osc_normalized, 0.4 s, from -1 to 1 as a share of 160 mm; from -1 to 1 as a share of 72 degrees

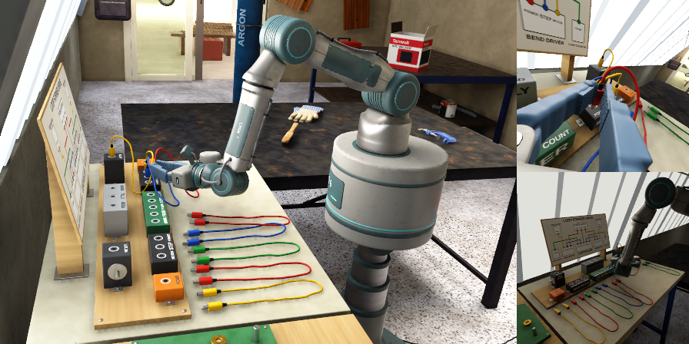R 691 46 100, 74 -66 -12, -67 -75 1, 10. Base. Camera 630 1396 655, -15 -91 -38, -99 13 7

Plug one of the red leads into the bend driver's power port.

[0.086, -0.072, -0.019, -0.004, -0.005, 0.011, 1.00, 0.000, 0.000, 0.000]
